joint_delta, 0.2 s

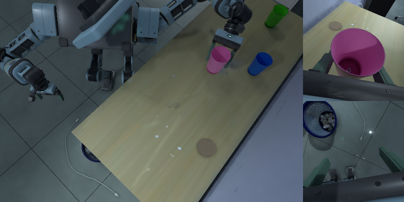R joints 88 57 -40 135 -108 108 64, 453 -268 600, 11 1 -99, 0 -100 -1, 110. L joints 107 135 -44 105 -25 64 -45, 375 551 944, 78 -32 -54, -39 -92 0, 72. Torso joints 104. Camera 882 275 1656, -39 1 -92, -6 100 4

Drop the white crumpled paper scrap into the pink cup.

R488490527508499519500500 L515497503497493509508499 T487
